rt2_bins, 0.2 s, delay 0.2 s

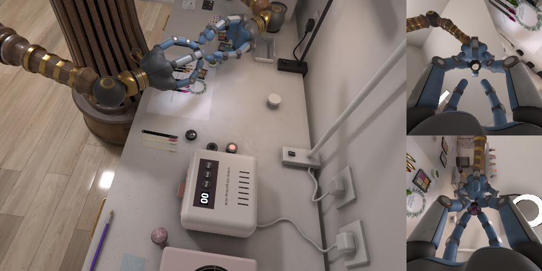R 632 38 907, 1 100 -3, 70 2 71, 30, tips 0 -25 179, 26 0 178, 0 25 178, -25 0 178. L 631 99 911, -1 -100 -1, 2 1 -100, 56, tips 0 38 179, 38 0 178, 0 -38 179, -38 0 179. Camera 1131 -360 1442, -40 38 -84, 61 79 7

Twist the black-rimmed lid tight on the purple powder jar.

0 130 122 124 112 125 128 235 128 128 128 128 128 128 128 128 128 128 128 128 130 130 127 139 129 130 182 128 128 128 128 128 128 128 128 128 128 128 128
